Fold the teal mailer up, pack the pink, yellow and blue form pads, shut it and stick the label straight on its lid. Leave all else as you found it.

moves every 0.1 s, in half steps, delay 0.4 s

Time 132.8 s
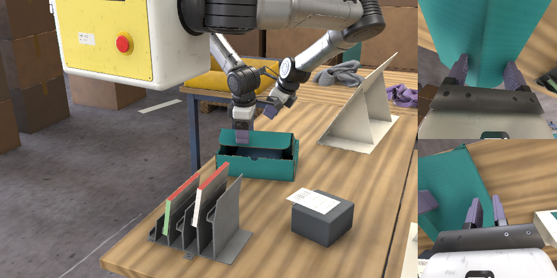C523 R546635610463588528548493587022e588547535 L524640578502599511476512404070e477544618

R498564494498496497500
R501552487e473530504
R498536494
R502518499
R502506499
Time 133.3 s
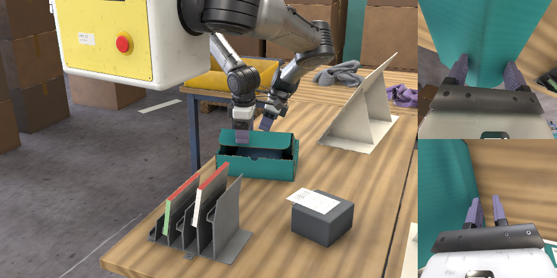C523 R543653621464593503523506597022e565566551 L524640578502599511476511403070e477544618

hold
hold
R499500496 L500502500506500498500
R498500489 L501504502515500497500e504510495
R498500487 L501508504524500493500e503528491
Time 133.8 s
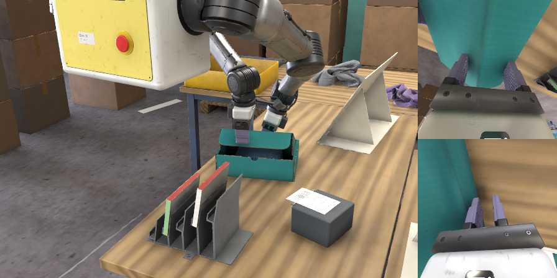C523 R543661619465594503523506597022e561571551 L524640578502599511476512403070e477544618

R498500489 L502512511529500492500e504534488
R498498494 L504514517527500494500e504530488
L506516520521500495500e498526494
L507518524
L506520527
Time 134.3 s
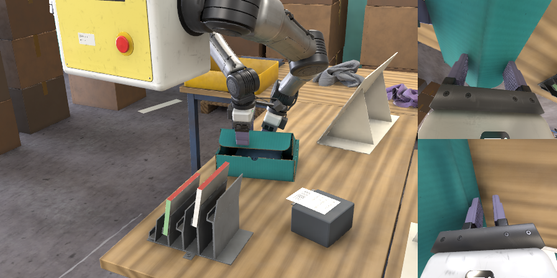C523 R543661618465594503524505597022e563570550 L524641578505598521477521405070e477546617

L506520527494498502500
L506518523489498502500
L504518517
L501520509502500499500e490522500
L499518503506500498500e492530496
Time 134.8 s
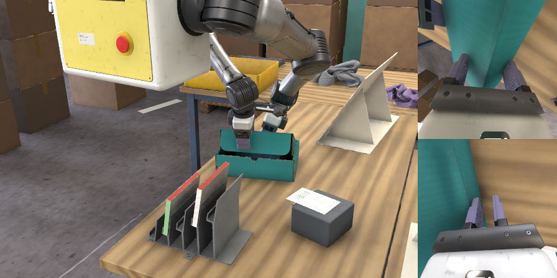C523 R543661617466594503523505597022e564570549 L526645583508594534478535409070e477552615

L500516500509500499500e494530492
L497512492
L495508486497500499500
L494506480481500504500
L494506477465500509500
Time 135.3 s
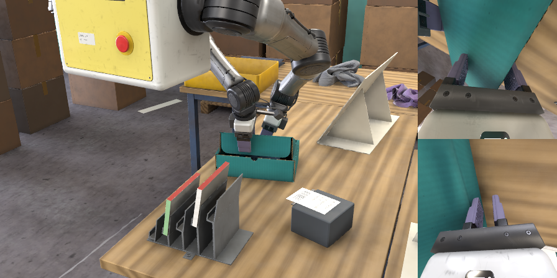C523 R543661617466594503523505597022e564570549 L526649586508595532478533408070e474557616

L496508483461500510500
L497512488462500509500
L498518489464500508500
L497520492468500507500
L498520494475500505500
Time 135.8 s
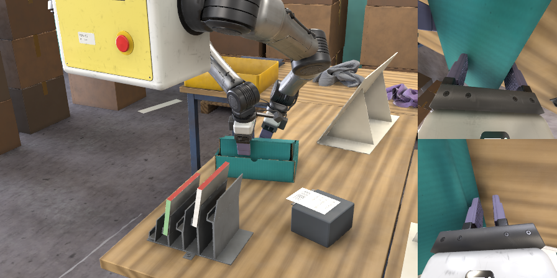C523 R543661617465594503523506597022e564570549 L526650584505597524477524406071e472560617

L499518496482500505500
L499512498489500502500
hold
hold
R501482509 L498474497498500501494e504478509
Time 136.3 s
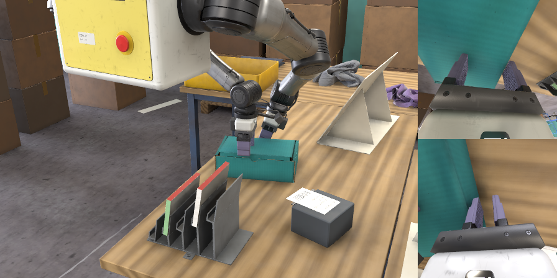C523 R543661617465594503524505597022e564570549 L525654582499600496477496403070e466564619

R504458519 L500448493496498501500e500466517
R506428523 L514444474483488500500e495480513
R509412513 L522462447467476498494e489508502
R527418494 L527480423460470498500
R546430478 L532492415459468497494
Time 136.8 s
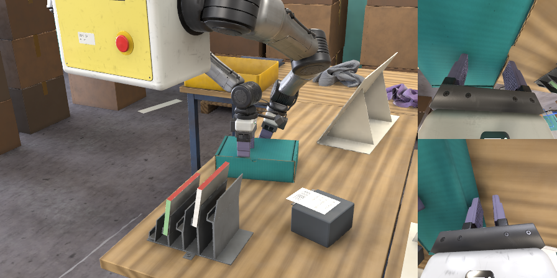C523 R542660617465594503524506597022e564569550 L525653582498600492477492403070e466564620

R561442466 L533502410459468497500
R566448462e557454456 L535508409460470498494
R569454460e552458455 L536512410460470498500
R569456460e546462454 L537514412459468497494
R570456457 L535516416459468497500
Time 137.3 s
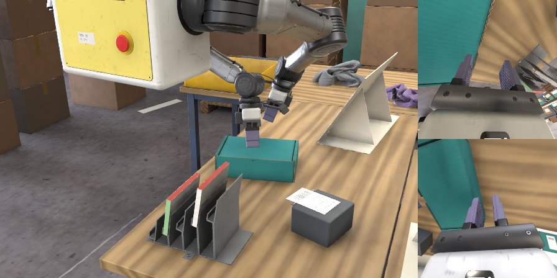C523 R548640619466594503524505597022e575555548 L531644568504594467496467406053e464567619

R568458458 L535518416462468497500
R571458459 L536518418462468497500e493564440
R566460462 L537520419460470498500e492564431
R542474476 L536522422460470498500e489568420
L535522428462470497500e487564414
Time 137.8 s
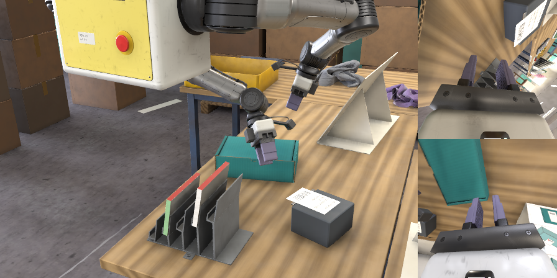C523 R566627608465594503524505597022e588544535 L540647544519576438520435427041e463584608

L520516455477480499500
R498502501
L502500503
hold
L501500497
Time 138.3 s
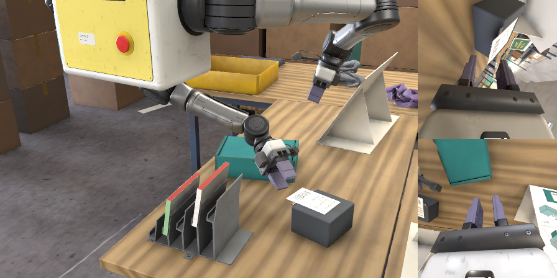C523 R579619600465594503524505597022e595540526 L550653523540550423534414462041e460601588

L510500486
L518500476
L519500468
L515500473
L510500483
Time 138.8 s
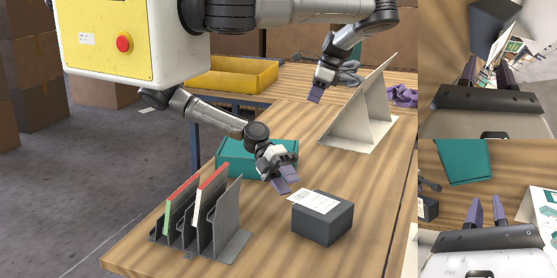C523 R579620600465594503524506597022e595540526 L551654521543547423535413466041e460603586

hold
hold
hold
L498500501499500498497
hold
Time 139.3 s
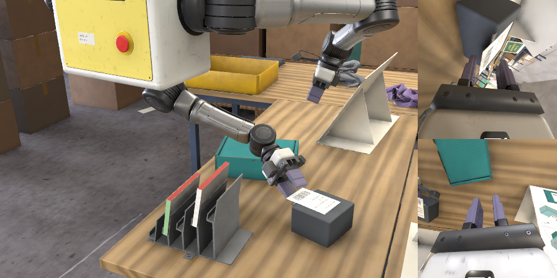C523 R579620600465594503524506597022e595540526 L555654515543547423535413466041e465603580

hold
hold
hold
L500500500500500500497
hold
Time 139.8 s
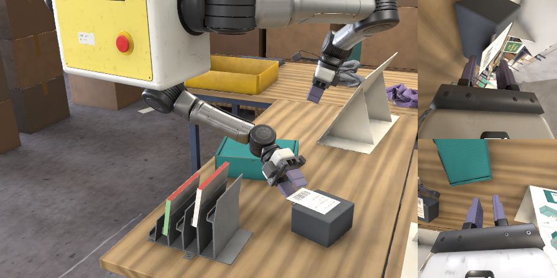C523 R579620601465594503524506597022e595540526 L555654515543547423535412466041e464603580

L502500499500500500497
hold
L499500498500500500497
hold
L498500501500500500497
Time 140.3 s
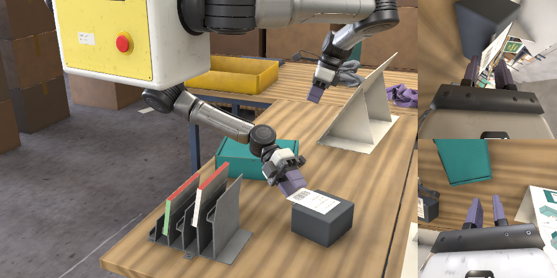C523 R579620601465594503524506597022e595540526 L555654515543547423535412466032e464603580

hold
L500500500500500500497
hold
L500500500500500500497
hold
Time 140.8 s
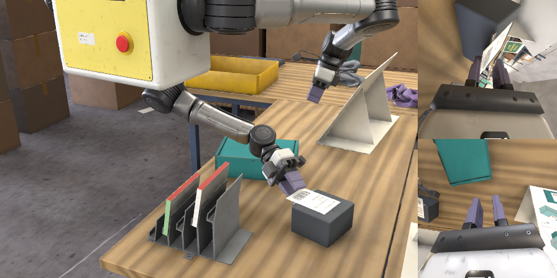C523 R579620601465594503524506597022e595540526 L555654515543547423535412466026e464603580

L502500499500500500497
hold
L500500500500500500497
hold
L498500501500500500497
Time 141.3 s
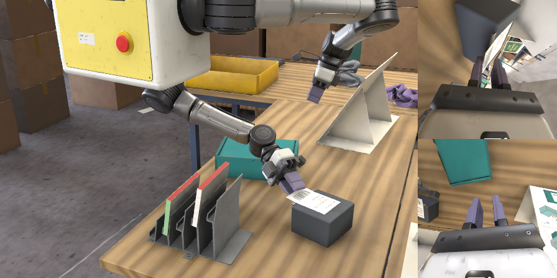C523 R579620601465594503524506597022e595540526 L555654515543547423535412466017e464603580

L500500500
L500500500500500500497
hold
L500500500500500500497
hold
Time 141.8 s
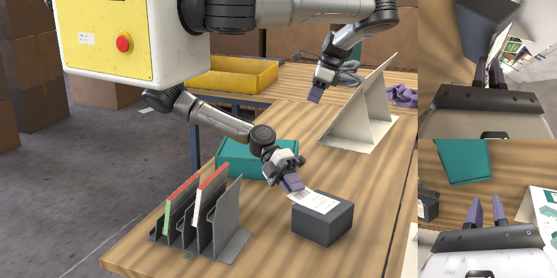C523 R579620601465594503524506597022e595540526 L555654515543547423535412466011e464603580

L498504501501500502500
L498504501
L500496500
L503484498
L505468494
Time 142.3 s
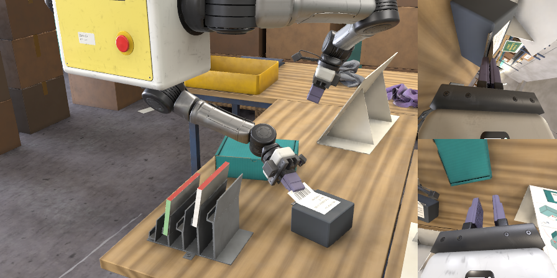C523 R579620600465594503524506597022e595540526 L555652514543546422534412467000e464603580

L512458489
L516450484e525472519
L514444485
R500500500 L509438492
L503442498507508493500
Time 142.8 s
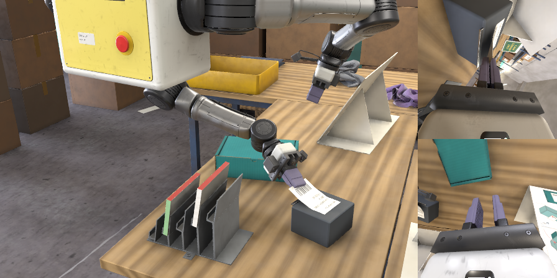C523 R579620601465594503524506597022e595540526 L556648514543547423535413466000e465601582

L499456503521522481500
L498466508532534469500
L498470511537540465500e527456525
L495472513538544464500e528450527
L492472517540546463500e527448525
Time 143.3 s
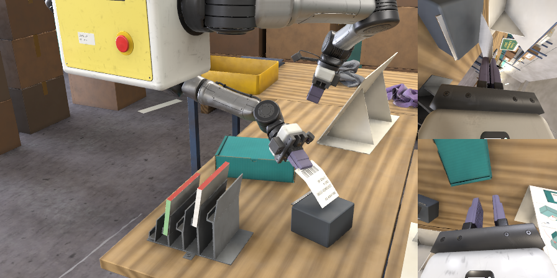C523 R579620600465594503524505597022e595540526 L558633511542549423530413461000e471593589

L493472522540548463500e522448526
L491474526542550462500e521448524
L491474530542552462500e520444525
L489476534543554463500
L488478540544556465500
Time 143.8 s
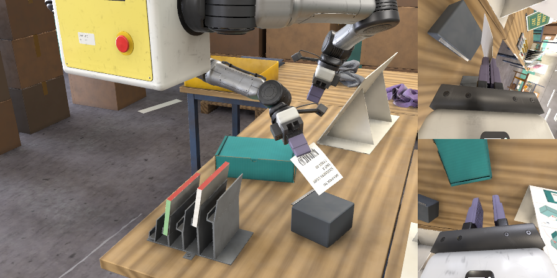C523 R579620600465594503524505597022e595540526 L557626515531563429482430431000e478581595

L488480542545556467500
L486482546545558467500
L486484551546562468500e512434521
L486488553547564473500e512430518
L487488555548564475500
